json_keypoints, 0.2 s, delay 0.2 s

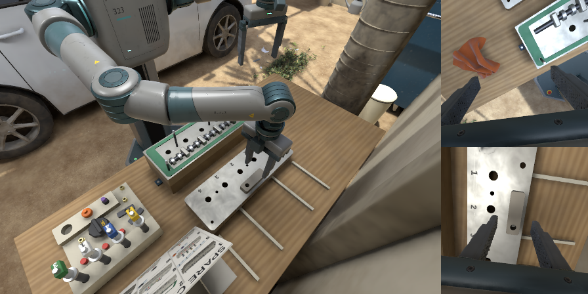R 755 -24 929, 0 -1 -100, 100 -1 0, 60. L 502 248 1088, 0 0 -100, -38 -92 0, 128. Base. Camera 918 -356 1482, -43 43 -79, 70 72 1
{"right": {"points": [754.8, -23.5, 1049.1, 714.7, -23.8, 929.1, 794.7, -24.7, 929.1]}, "left": {"points": [501.7, 247.8, 1208.0, 473.8, 179.7, 1087.9, 529.9, 316.2, 1088.1]}, "base": [0.0, 0.0, 0.000]}

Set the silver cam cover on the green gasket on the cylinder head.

{"right": {"points": [755.7, -24.1, 999.9, 716.2, -24.1, 879.7, 796.2, -24.2, 880.1]}, "left": {"points": [500.9, 248.0, 1207.9, 472.9, 179.8, 1087.8, 529.0, 316.3, 1087.9]}, "base": [-0.1, 0.1, 0.000]}
